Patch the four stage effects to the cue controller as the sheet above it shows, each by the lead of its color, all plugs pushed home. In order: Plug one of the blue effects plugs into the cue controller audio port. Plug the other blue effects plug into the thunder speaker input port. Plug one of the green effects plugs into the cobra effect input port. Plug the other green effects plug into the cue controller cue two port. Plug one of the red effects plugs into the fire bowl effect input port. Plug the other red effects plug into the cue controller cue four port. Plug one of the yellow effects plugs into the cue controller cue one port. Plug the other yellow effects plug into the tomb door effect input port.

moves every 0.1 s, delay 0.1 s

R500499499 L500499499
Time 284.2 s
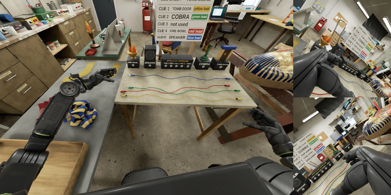C550 R609592301438513577577495563081t513490603i518589604m503590605r489590602l476588586e578602191 L457579357599508509509501400081t513510603i518411604m503411605r489410602l476412586e398601261

R500498499 L500497499
R500492499e500493500 L500492499e500493500
R500485499e500485500 L500485499e500485500
R500476499e500477500 L500476499e500477500
R500469499e502471499 L500468499e499471501
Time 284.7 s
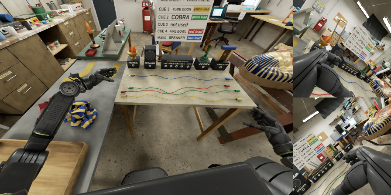C550 R609591301438513577577495563081t513490603i518589604m503590605r489590602l476588586e579601191 L457579357599508509509501400081t513510603i518411604m503411605r489410602l476412586e397600261

R500466499e502469499 L500466499e499469501
R500466499e502468499 L500466499e499469501
R500468499e501470500 L500468499e500470500
R500469499e500471500 L500469498e500471500
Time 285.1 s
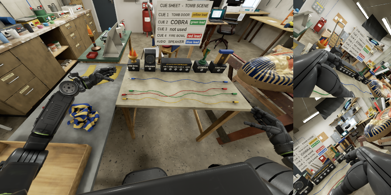C550 R609590301438514577577495563081t513490603i518589604m503590605r489590602l476588586e579601191 L457578357599508509509501400081t513510603i518411604m503411605r489410602l476412586e397600261

R500470499e499471500 L500470498e500471500
R500470499e499471500 L500470499e500470500
R500470499e499470500 L500470499e500470500
R500470499e499470500 L500470499e500470500
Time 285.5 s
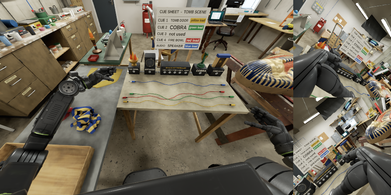C550 R609590301438514577577495563081t513490603i518589604m503590605r489590602l476588586e579601190 L457578357599508509509501400081t513510603i518411604m503411605r489410602l476412586e397600261

R499470499e500470500 L500469499e500470500
R499472499e499471500 L500471499e500471499
R500477498e496474501 L500477499e502474498
R500485498 L500485499
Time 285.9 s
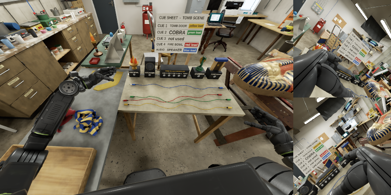C550 R609590301438514577577495563081t513490603i518589604m503590605r489590602l476588586e579601190 L457578357599508509509501400081t513510603i518411604m503411605r489410602l476412586e397600261

hold
R500497499
hold
hold
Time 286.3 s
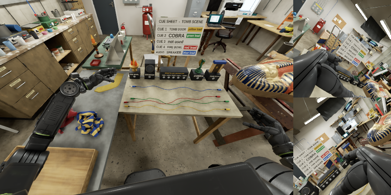C550 R609592301438513577577496563081t513490603i518589604m503590605r489590602l476588586e578602191 L457580357599508509509501400081t513510603i518411604m503411605r489410602l476412586e398601261

B501499500
B505496498
L500499499 B513490495
B521483492
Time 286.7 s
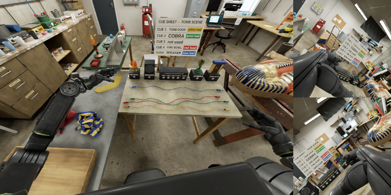C550 R609592301438513577577495563081t513490603i518589604m503590605r489590602l476588586e579602192 L457579357599508509509501400081t513510603i518411604m503411605r489410602l476412586e398601262

B528477489
B534472487
B540467485
B544463483
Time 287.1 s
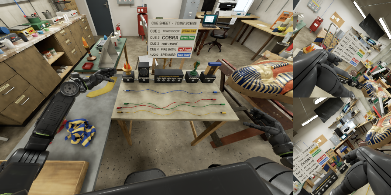C550 R609592301438513577577495563081t513490603i518589604m503590605r489590602l476588586e578602189 L457579357599508509509501400081t513510603i518411604m503411605r489410602l476412586e396601258

B548460481
B551457479
B554455478
B555454478
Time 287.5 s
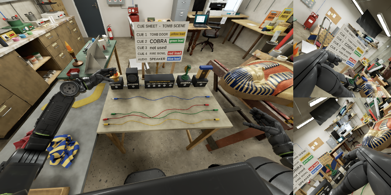C550 R609592301438514577577495563081t513490603i518589604m503590605r489590602l476588586e577602189 L457579357599508509509501400081t513510603i518411604m503411605r489410602l476412586e396601257

B555454479
B553455480
B551458480
B547461481
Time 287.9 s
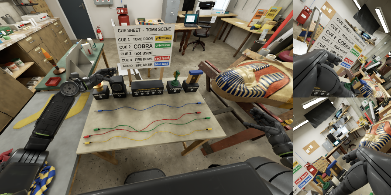C550 R609592300438514577577496563081t513490603i518589604m503590605r489590602l476588586e577602188 L457579357599508509509501400081t513510603i518411604m503411605r489410602l476412586e395601256

B543464483
B538468485
B532474488
B525480490
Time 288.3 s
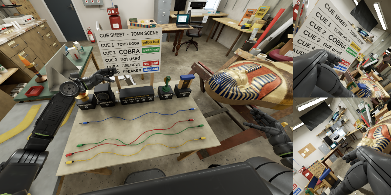C550 R609592300438513577577496563081t513490603i518589604m503590605r489590602l476588586e577602188 L457579356599509509509501400081t513510603i518411604m503411605r489410602l476412586e396601257

B518485493
B511491496
hold
hold
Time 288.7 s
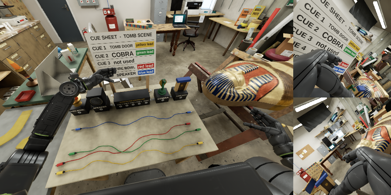C550 R609592300438513577577496563081t513490603i518589604m503590605r489590602l476588586e577602189 L457579356599508509509501400081t513510603i518411604m503411605r489410602l476412586e397601259

hold
hold
hold
hold
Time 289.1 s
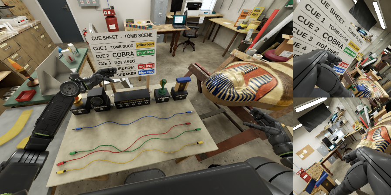C550 R609592301438513577577495563081t513490603i518589604m503590605r489590602l476588586e579602191 L457579357599508509509501400081t513510603i518411604m503411605r489410602l476412586e398601261

hold
hold
hold
hold
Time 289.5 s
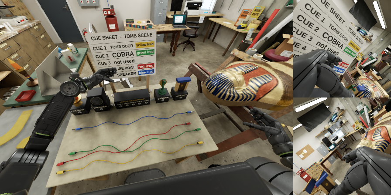C550 R609592301438513577577495563081t513490603i518589604m503590605r489590602l476588586e579602191 L457579357599508509509501400081t513510603i518411604m503411605r489410602l476412586e398601261

Li499500500m500511500r500504501
Li497500500m500533492r500524499l501513505
Li496500500m501548473r501551481l504539502
Li496500500m502540461r502550460l506553481
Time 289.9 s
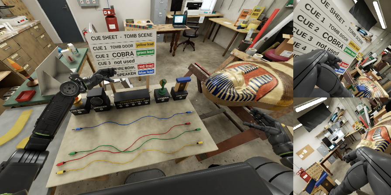C550 R609592301438513577577496563081t513490603i518589604m503590605r489590602l476588586e578602191 L457579357599508509509501400076t513510603i516411604m503433602r489425603l477419589e398601261

Lm502520466r503530456l504540462
Ll503517464
Lr500500489l501502482
Ll500500494
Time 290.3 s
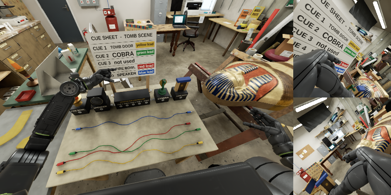C550 R609592301438513577577495563081t513490603i518589604m503590605r489590602l476588586e579602191 L457579357599508509509501400060t513511603i513412604m505463564r492467559l482468557e398601261

Lr500500499l500499498
Ri499500500m500489500r500496501 Lr500500499l500499498
Ri497500500m500467492r500476499l501487505
Ri496500500m501452473r501449481l504461502
Ri496500500m502460461r502450459l506447481
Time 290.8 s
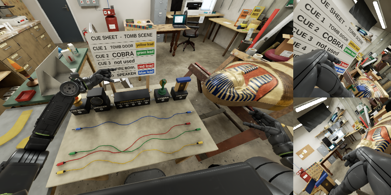C550 R609592301438513577577495563076t513490603i516589604m503567602r489575603l477581589e579602191 L457579357599508509509501400060t513511603i513412604m505463563r492466556l482467551e398601261

Rm502480466r503470456l504460462
Rl503483464
Rl501498482
Rr500501497l500500494
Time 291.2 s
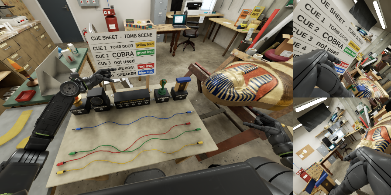C550 R609592301438513577577495563060t513489603i513588604m505537564r491533559l482532557e579602191 L457579357599508509509501400060t513511603i513412604m505463563r492466556l482467550e398601261

R499501500500500499500t500504501i500496501l500500497 L498501498500500501500t500496501i500504501
R498503503499499496500t500510501i500490501r500500499 L494504496499500504500t500490501i500510501
R495507507497497492500t500511501i500488501 L488508492499500508500t500489501i500512501
R493511512495496488500t500513500i500491499 L482512489498500513500t500487500i500509499
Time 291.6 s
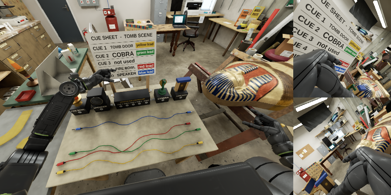C550 R609592301438515577577494564050t513496604i513580606m505537563r491534556l482532550e579602191 L456580356599510509509501400050t513504604i513420606m505463563r492466556l482467550e397601261

R491515516494495484500t500512500i500492499 L477516486498500517500t500488500i500508499
R489517519493494481500t500512500i500490500 L473520483497500520500t500488500i500510500
R488519521492494479500t500513500i500487500e520499513 L470522482497499523500t500487500i500513500
R487520522491493478500t500511500i500488500e519502516 L468523481497499524500t500489500i500512500
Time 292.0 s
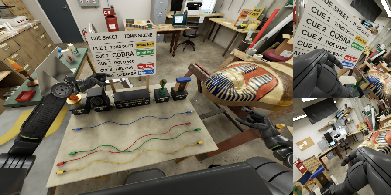C550 R606598306437530572572486569029t513510605i513568605m505537563r491534555l482532550e583601193 L449586352596528509510500400029t513490605i513432605m505463563r492466556l482467550e392597257

R486521523491493477500t500508500i500495500 L468524481497499525500t500492500i500505500
R486521523491493477500t500500499i500496500m500500499 L467524480496500525500t500500499i500504500m500500499
R486521524491493477500t501513497i502484496m500500498r500500499l501501499 L468524480496500525500t501487497i502516496m500500498r500500498l501500498
R486522524491493477500t500501500i500499500m500499500r500501500l501500500 L468524480496500525500t500499500i500501500m499500500r501500500l501500500
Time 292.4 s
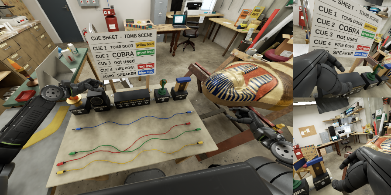C550 R603604313441549564563478575017t513519604i513560605m506537563r491534555l482532550e590602198 L440593348587549509511500401017t513481604i513440605m506463563r492466556l482467550e384591250

R486522524491493477500t501512498i501489497m500500499r500500499l501500499 L468525480497500525500t501489498i501510497m500500499r500500499l500500499
R486522523491493477500t499496501i498508501m500500501r500500501l500500501 L468525481497500525500t499504501i498492501m500500501r500500501l500500501
R486521523491493477500i499506501 L468526481496500524500i499495501
R486521523491493477500i499508502 L469525481496500524500
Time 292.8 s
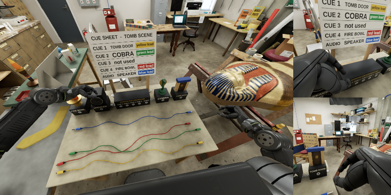C550 R598613321452570553549471582007t513525603i513553604m506537562r492534555l482533550e597602205 L428603341568573507512499401008t513475603i513447604m505463562r492466555l482467550e379584244

R486521524491493477500 L469525480496499525500i500497501
R486521524491494477500 L469525480496499525500
R485522524491494477500 L469525480497499525500
R485522523491493477500 L469526481497500525500
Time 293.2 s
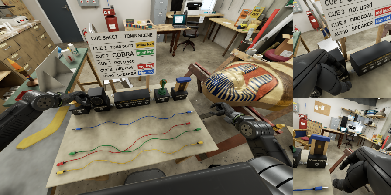C550 R594620329468585542535470588014t512521604i513558606m506537563r492534556l482533551e601604214 L418612335547588505513498401014t512479604i513442605m505463563r492466555l482467550e376579240

R486522523491493477500 L469526481496500525500
R486523522491493477500 L469526481496500525500
R486524522492493477500 L470527481496499525500
R487524522492493477500 L470528481497499525500
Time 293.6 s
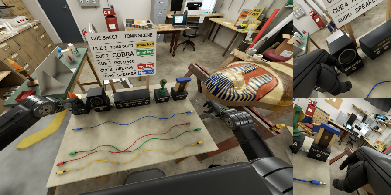C550 R590627335484593533523471593014t512521604i513558606m506537563r492534556l482533551e604606226 L409619331525597502513498401014t512479604i513442605m505463563r492466555l482467550e374576236

R487525522491493477500 L470528482497499525500
R488526522491493477500 L471530483497500525500
R488526522491493477500 L472532486496500525500
R489527521491493477500 L473535488496499525500
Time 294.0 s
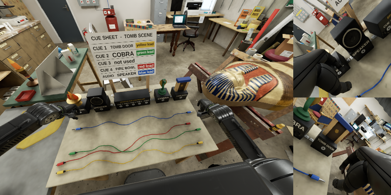C550 R587637343509597522508478597014t512521604i513558606m506537563r492534556l482533551e604608238 L397630325496600498515499401014t512479604i513442605m505463563r492466555l482467550e374575233

R489528520492493478500 L475537492496499525500
R490529520492492478500 L478539495497499525500
R490529519492492478500 L481540499497499525500
R491530518491492478500 L485542503497500524500
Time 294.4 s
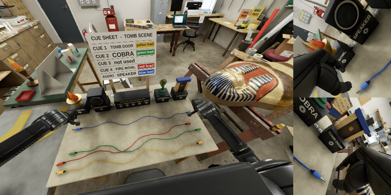C550 R585644348528595515497485599014t512521604i513558606m506537563r492534556l482533551e602610249 L389640322473596495516499401014t512479604i513442605m505463563r492466555l482467550e376580233

R492530517492493479500 L488543507497500522500
R493529516493494482500 L492542511498500517500
R494528515495496487500 L495538513499500512500
R496526513497497492500 L497533512499500507500e517522517
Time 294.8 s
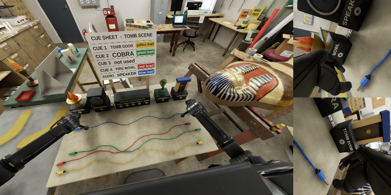C550 R583654354548587509487497599014t512521604i513558606m506537563r492534556l482533551e596613258 L384652324452587492516500401014t512479604i513442605m505463563r492466555l482467550e381591238

R497522511 L498524510
R499514506 L500515507
R499507503 L500507503
hold
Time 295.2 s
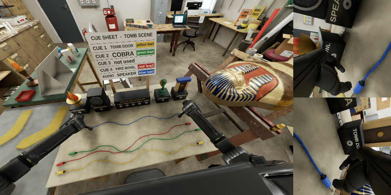C550 R582661358554584508485501599014t512521604i513558606m506537563r492534556l482533551e592615262 L383661327446584491516499401014t512479604i513442605m505463563r492466555l482467550e386596242

hold
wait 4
R501499498 L501498499
hold
hold
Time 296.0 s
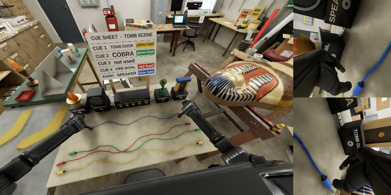C550 R582662358554584508485500599014t512521604i513558606m506537563r492534556l482533551e591615263 L383662328446584491516500401014t512479604i513442605m505463563r492466555l482467550e386597242

hold
hold
R501503493 L501502491
R501507488501501500500 L501504483
R501512486 L501510479501501500500
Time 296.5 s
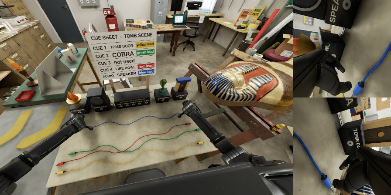C550 R582662358554584508485500599014t512521604i513558606m506537563r492534556l482533551e592615262 L383662328446584491516500401014t512479604i513442605m505463563r492466555l482467550e386596242

R501515488t500502501i500496500 L501515481t500498500i500503500
R501515492t500504501i500494500 L500517487t500496500i500505500
R501514496t500505500i500494500 L500516493t500496500i500505500
Rt500506500i500494500 Lt500496500i500506500
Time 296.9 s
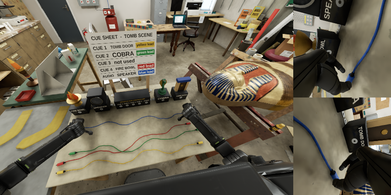C550 R582666354554584508486499599012t512522605i513555606m506537563r492534556l482533551e591616260 L383666322446584492516501401012t512478604i513444606m505463563r492466555l482467550e385597239

R500505499t500506500i501494500 L501505499t500497500i500506500
Rt500505500i501494500 Lt500497500i500506500
Rt501503499i501496499 Lt500497500i501507499
Rt501508497i501490496m500500498r500500498l500500499 Lt500496500i501507499
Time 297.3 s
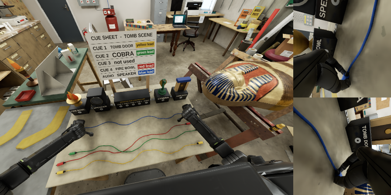C550 R582668354554584508486499599004t512527605i513551606m506537563r492534556l482533551e590616259 L383668322446584492515501401006t513474604i513449606m505463563r492466555l482467550e386598238

Rt502513495i503485494m500500497l501500498 Lt500498499i501507498
Rt502516494i503484493r500500497 Lt501492498i502512496m500500498r500500499l500500498
Rm500500497l501500498 Lt501487495i503517493m500500497r500500497
Rm500500497r500500498l501500498 Lt502485495i503517493l501500498
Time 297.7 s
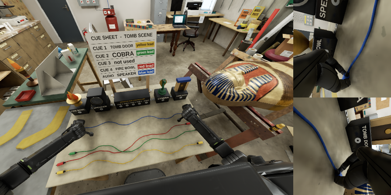C550 R582668354554584508486499599003t513528604i514549606m506537560r492534554l482533549e590616259 L383668322446584492516501401004t512473604i513451606m505463562r492466555l482467550e386598238

Ri503484494r500500498 Li503517493m500500497l501500498
R500499499m500500497r500500498l500500498 Lr500500498
R499494499500498500500e506496502 L501497498499501500500m500500497r500500498l500500498
R496489498500496500500m500500498r500500498l500500498 L502492499499503500500r500500498l500500498
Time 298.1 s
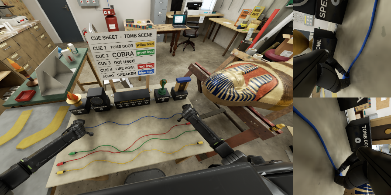C550 R582668354554584508486499599002t513528604i514549605m506537557r492534552l483533547e590616259 L383668322446584492516501401003t513473604i513452606m505463559r492466553l483467548e386598238

R491482498500492500500t501512496i501486495m500500498r500500498 L505489500499507500500
R486478496499488500500t501508498i500491497m500500498r500500498l500501498 L507486501499512501500t501489497i502512496m500500498r500500498l500500498
R478476495499483500500t501506498i500492497m500501498r500501498 L511486501498517501500t500493498i501508498m500500498r500500498
R472477494499479499500t502508498i501491497r500501499 L514486502498520501500t501493498m500500498r500499498l500499499
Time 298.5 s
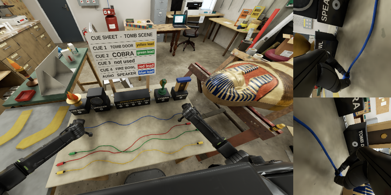C550 R580664353553584512479500598003t512528604i513549606m506537554r492533549l482533545e594614259 L384665322446584494510500400003t513473604i513452606m505463556r492466550l482467545e385596237

R465481493499477499500t502510497i502490497r500501499l500501499 L517487502497522502500
R461486492499476499500t502512496i502489496r500501499 L519489503497523502500
R458491492499475500500t501513496i502488496 L520491504497524502500t501491498i502510497r499499500
R456495492500474500500t502515496i502486495 L520492504498525501500t501492498i502509497
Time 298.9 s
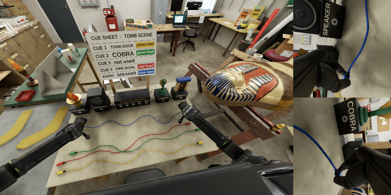C550 R570658352551583523457501590004t513527604i514549606m506538553r492535548l482534543e598611259 L389661323444583505487497401004t513473604i513451606m506463555r492466548l482466544e382592236

R456497492500474500500t501516495i502485494r499501499 L521494504498525501500
R456499492500474500500t502516495 L521495504498525501500t501491497i501510496l500500499
R456499492499474500500 L522496504497524502500t501489497i501511496m500500499r500499499l500499499
R456500493499475500500 L522497505497524502500t501487496i501512496
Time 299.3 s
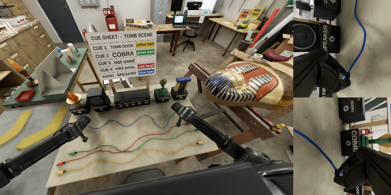C550 R556656351543583535435502576003t513528605i513549606m506538553r491536547l482535543e600610260 L395660325445582517462494408004t513474604i514452606m506463555r491465549l482466544e380588236

R456500493499475499500 L522498504497524502500t501489497i502510497m500499498r500499499
R456500493499475499500 L521498505497525501500t501491497i501509497m500499499
R456499493499474500500 L521498505498525501500t502490497i502511496
R456499493499474500500 L521498505498525501500t502488496i502513495
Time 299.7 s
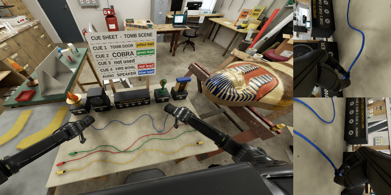C550 R542657349534583545417504556003t513528605i513549606m506538553r491536547l482535543e599608265 L402659327449581528440490421004t513473604i513452606m506462553r491464548l482465543e379586238

R456499493499474500500 L522499505497524502500t502486496i503514495l500500499
R456499493500474500500 L521499505497524502500t501484495i502515494
R456500493499474500500 L521499506497524501500i502515494r500500499e499485523
R456500494499474500500 L520499508497525501500
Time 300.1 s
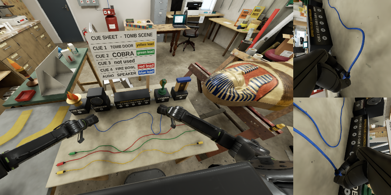C550 R528656347521583551405505531003t513528605i513549606m506538553r491536547l482535543e597607271 L409659329456581538421486440004t513473604i514452606m506462553r491464547l481465543e378583242

R457500495499475500500 L518499510497525501500
R458501498499475500500 L516500512497524502500
R462504502499477500500 L512500513498522502500
R468506507500479500500 L508500514498519501500
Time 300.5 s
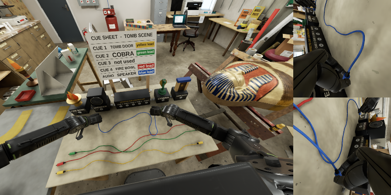C550 R514657346507584554400506505003t513528605i513549606m506538553r491536547l482535543e593605280 L415659332467582546408483463004t513473604i513452606m506462553r491464547l481465542e379578250

R477508512500484500500 L503501514498515501500
R485508515500490500500 L501500514499511501500
R492506512 L501500510t502487495i502513495
R497503507t501513495i502487495 Lt502491497i502509497
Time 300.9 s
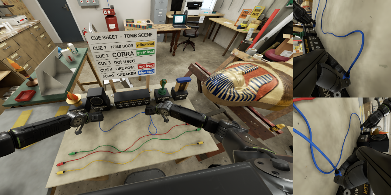C550 R505660349497584554401506485003t513528605i513549606m506538553r491536547l482535543e587603288 L417660337474583550404481481004t513473604i513452606m506462553r491464547l481465542e381574258

R499501502500499500500t501512496i502488496 Lt501492498i501507498r500500501l501500501
Rt500507498i501493498 Lm500501501
Rt501507498r500500501
R501499499m500499501 Lr500500501l500501501
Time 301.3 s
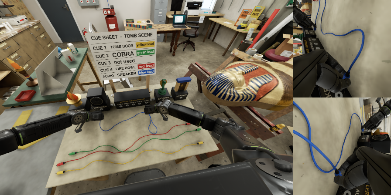C550 R504661351496584554402506484004t513528604i513549606m506538553r491536547l482535543e585603289 L417660339475583551403481483004t513473604i513451606m506462553r491464547l482465543e381574260

Rl500500501
hold
L501499498
R501499498
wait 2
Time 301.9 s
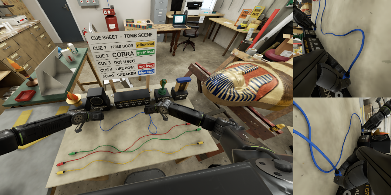C550 R504660351496584554402506483003t513527605i513549606m506537554r491536548l481535544e586603289 L417660338475583550403481483004t513473604i513451606m506463554r491464548l482466544e381574260

hold
R500500507 L500501504
R499501514500499500500 L499502509
R498501520 L498502512
R497501520 L498502512
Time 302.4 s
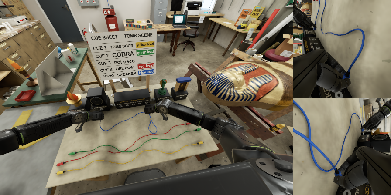C550 R504661353496584554402506483003t513527605i513549606m506537554r491536548l481535544e585602290 L417660340475583550403481483004t513473604i513451606m506463554r491464548l482466544e382575261

R498500514 L499500508501501500500
L500500504
R500499502
hold
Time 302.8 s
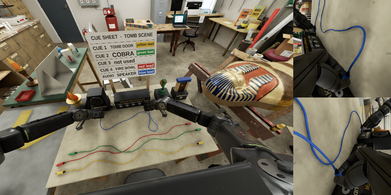C550 R503661358496584554402506483003t513527605i513549606m506537554r491536548l481535544e582601293 L416661343476583551403481484004t513473604i513451606m506463554r491464548l482466544e383576261

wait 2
L501499499
hold
L501498500
R500499501501501500500 L500498502
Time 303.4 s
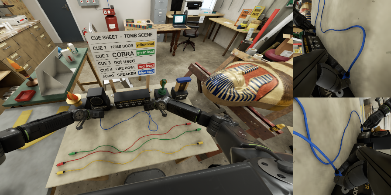C550 R503661358496584554402506483003t513527605i513549606m506537554r491536548l481535544e581601293 L416661343476582551403481484004t513473604i513451606m506463554r491464548l482466544e383577262

R500499504 L499499504
R499499505 L499499505e504500507
R499499506500501500500 L499499506
R499499506 L500499506
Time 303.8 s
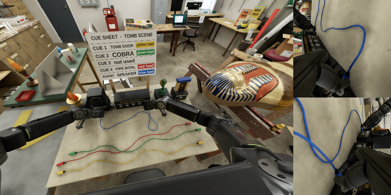C550 R503661359496584555402506483003t513527605i513549606m506537554r491536548l481535544e581602294 L416661344476582551403481484004t513473604i513451606m506463554r491464548l482466544e384577262

L500499505
R500499502
hold
hold
